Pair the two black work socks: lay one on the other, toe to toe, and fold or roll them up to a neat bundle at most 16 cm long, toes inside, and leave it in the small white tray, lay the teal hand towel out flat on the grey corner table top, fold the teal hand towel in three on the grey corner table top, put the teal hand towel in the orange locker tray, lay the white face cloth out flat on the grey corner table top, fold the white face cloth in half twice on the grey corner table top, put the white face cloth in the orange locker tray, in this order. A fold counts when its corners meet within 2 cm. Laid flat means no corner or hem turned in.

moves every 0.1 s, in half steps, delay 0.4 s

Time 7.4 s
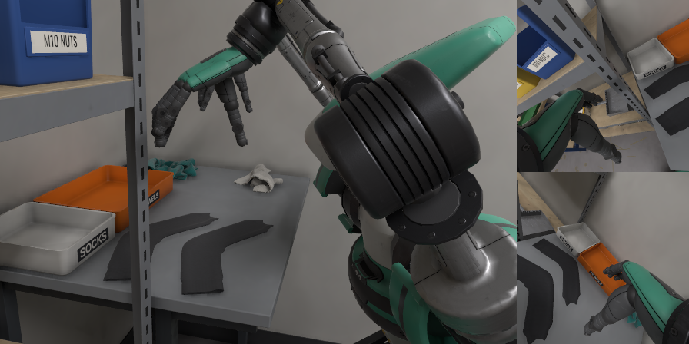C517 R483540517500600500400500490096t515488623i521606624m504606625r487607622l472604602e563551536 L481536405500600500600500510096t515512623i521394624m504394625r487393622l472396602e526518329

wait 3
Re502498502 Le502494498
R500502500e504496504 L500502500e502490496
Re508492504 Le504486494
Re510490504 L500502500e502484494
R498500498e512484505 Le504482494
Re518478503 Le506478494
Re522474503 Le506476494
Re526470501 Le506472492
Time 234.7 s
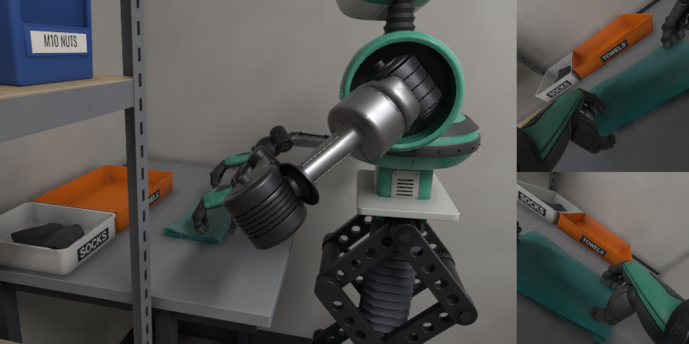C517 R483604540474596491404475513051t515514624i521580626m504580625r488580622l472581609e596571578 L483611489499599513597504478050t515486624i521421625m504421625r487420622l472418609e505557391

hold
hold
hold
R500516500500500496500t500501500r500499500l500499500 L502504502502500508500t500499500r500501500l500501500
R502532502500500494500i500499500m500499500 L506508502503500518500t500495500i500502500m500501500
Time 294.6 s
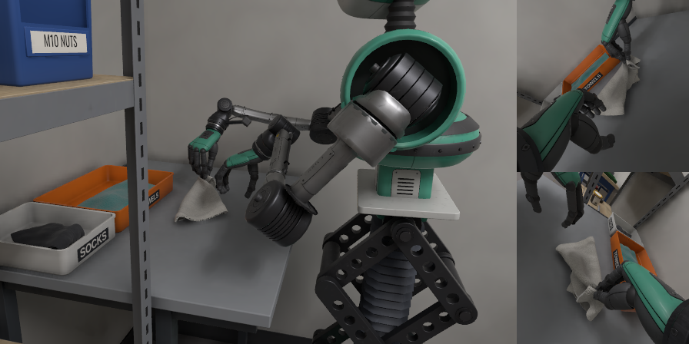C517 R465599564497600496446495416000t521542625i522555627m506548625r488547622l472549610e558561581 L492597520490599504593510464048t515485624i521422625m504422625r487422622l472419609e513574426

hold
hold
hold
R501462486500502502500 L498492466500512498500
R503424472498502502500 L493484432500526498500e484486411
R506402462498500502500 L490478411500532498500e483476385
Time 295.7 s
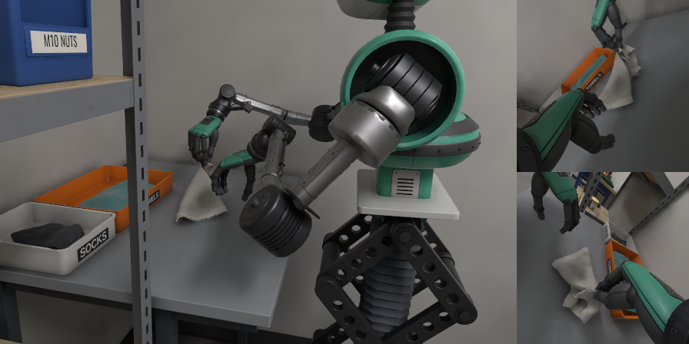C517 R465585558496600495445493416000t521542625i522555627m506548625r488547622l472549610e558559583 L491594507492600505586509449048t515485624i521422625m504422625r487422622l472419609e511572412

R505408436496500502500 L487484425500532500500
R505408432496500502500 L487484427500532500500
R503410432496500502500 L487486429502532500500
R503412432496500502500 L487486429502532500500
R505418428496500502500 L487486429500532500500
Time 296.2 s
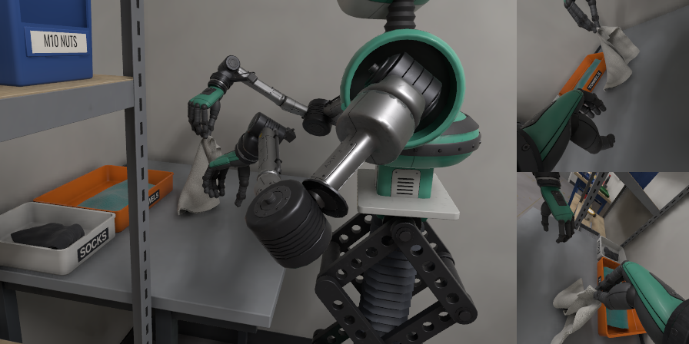C517 R467559545494599492445490417000t521542625i522555627m506548625r488547622l472549610e552554583 L488589485494600506566509426048t515485624i521422625m504422625r487422622l472419609e514557379

R507426426 L487486431500530500500
R507444426498500502500 L485490441502526498500
R505466428 L484492453504522500500
R505480430 L486494461504520500500
R507486434 L488494465504518500500
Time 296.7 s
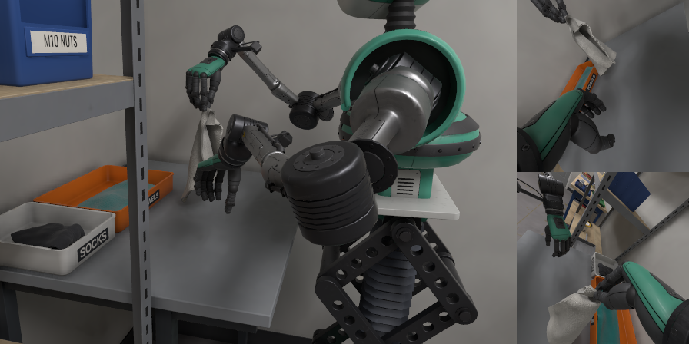C517 R468540528493599489446487417000t521542625i522555627m506548625r488547622l472549610e542549580 L485586468495600508546510412048t515485624i521422625m504422625r487422622l472419609e522540363

R504492458 L493496478
R503498482 L496500490
hold
L500500502500500500500
hold
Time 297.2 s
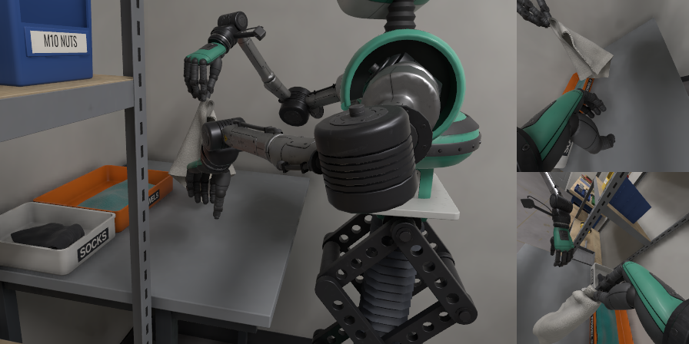C517 R469533511492599489446487417000t521542625i522555627m506548625r488547622l472549610e533545574 L481584457496599513529513405048t515485624i521422625m504422625r487422622l472419609e529528355

hold
R500498500
hold
hold
hold
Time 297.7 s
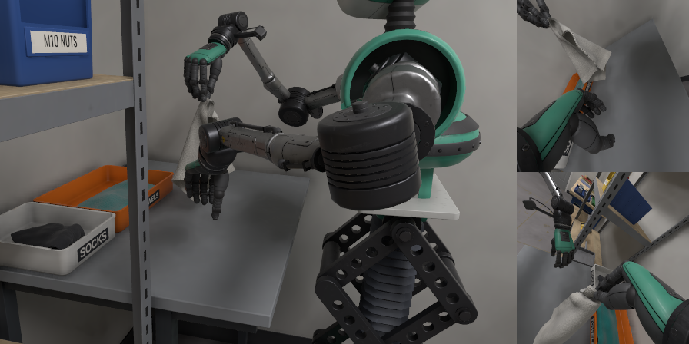C517 R469533510492599489446486417000t521542625i522555627m506548625r488547622l472549610e532546573 L481584457496599513529513405048t515485624i521422625m504422625r487422622l472419609e529527355

hold
hold
hold
hold
hold
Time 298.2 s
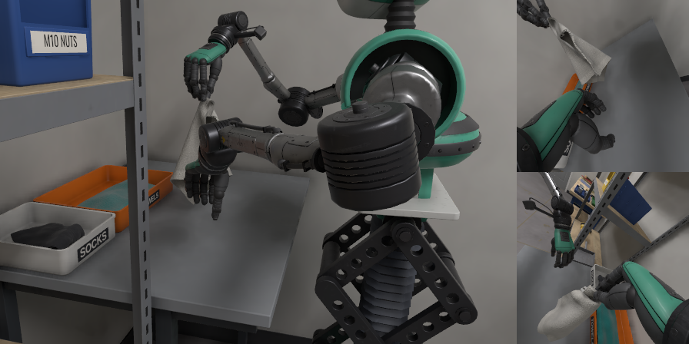C517 R469533510492599489446486417000t521542625i522555627m506548625r488547622l472549610e532545573 L481584457496599513529513405048t515485624i521422625m504422625r487422622l472419609e529527355

hold
hold
hold
hold
hold
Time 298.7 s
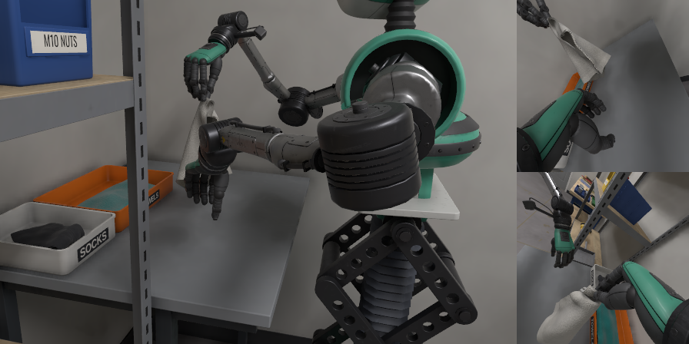C517 R469533510492599489446486417000t521542625i522555627m506548625r488547622l472549610e532545573 L481584457496599513529513405048t515485624i521422625m504422625r487422622l472419609e529527355

hold
hold
hold
hold
hold
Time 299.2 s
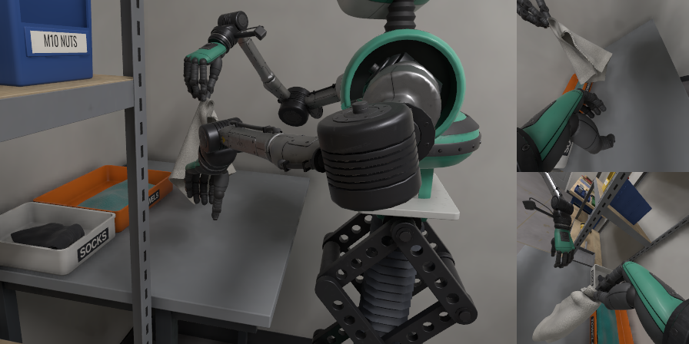C517 R469533510492599489446486417000t521542625i522555627m506548625r488547622l472549610e532545573 L481584457496599513529513405048t515485624i521422625m504422625r487422622l472419609e529527355

hold
hold
hold
hold
hold
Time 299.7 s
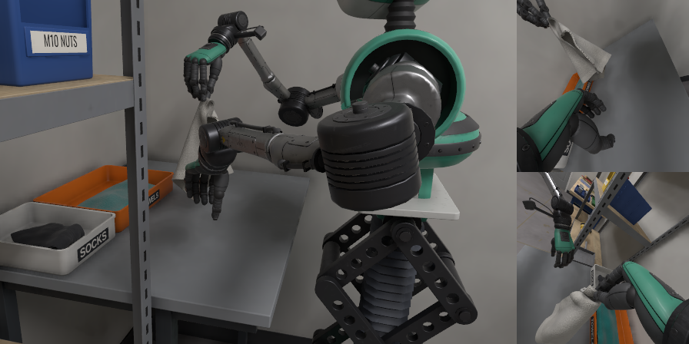C517 R469533510492599489446486417000t521542625i522555627m506548625r488547622l472549610e532545573 L481584457496599513529513405048t515485624i521422625m504422625r487422622l472419609e529527355

hold
hold
hold
hold
hold
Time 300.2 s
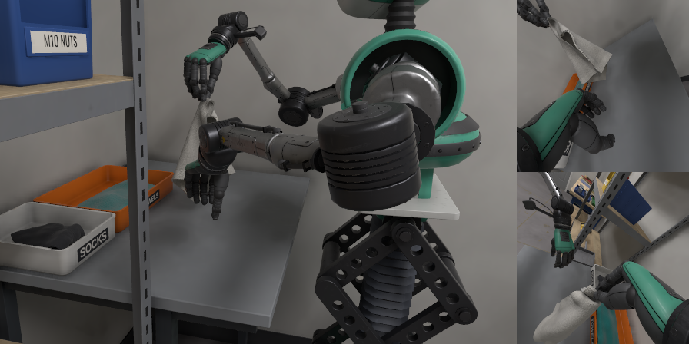C517 R469533510492599489446486417000t521542625i522555627m506548625r488547622l472549610e532545573 L481584457496599513529513405048t515485624i521422625m504422625r487422622l472419609e529527355

hold
hold
hold
hold
hold
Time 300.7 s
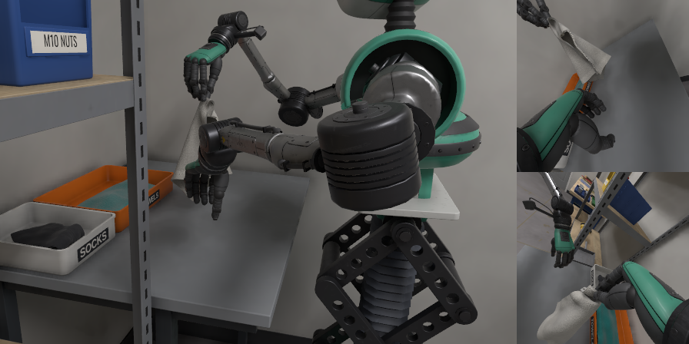C517 R469533510492599489446486417000t521542625i522555627m506548625r488547622l472549610e532545573 L481584457496599513529513405048t515485624i521422625m504422625r487422622l472419609e529527355

hold
hold
hold
hold
hold
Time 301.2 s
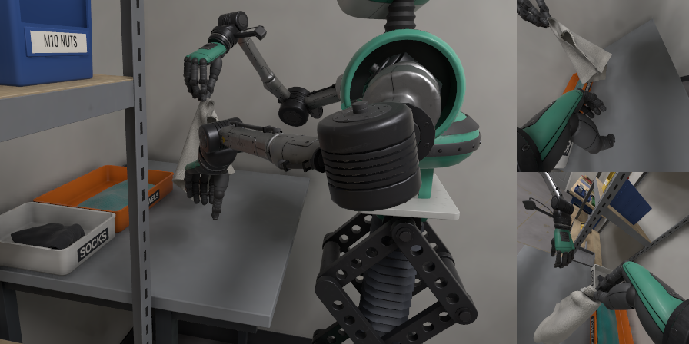C517 R469533510492599489446486417000t521542625i522555627m506548625r488547622l472549610e532545573 L481584457496599513529513405048t515485624i521422625m504422625r487422622l472419609e529527355

hold
hold
hold
hold
hold
